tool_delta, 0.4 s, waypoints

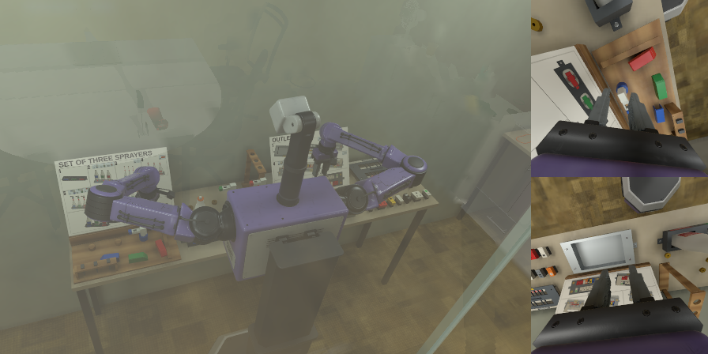R 365 1086 1323, 0 100 1, -93 0 -37, 34. L -312 1231 1125, 0 100 0, -21 0 -98, 34. Base. Camera 1361, 8 65 76, 99 -12 0

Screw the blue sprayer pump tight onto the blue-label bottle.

R500500500500499500500 L470514523501500433500 B500500500
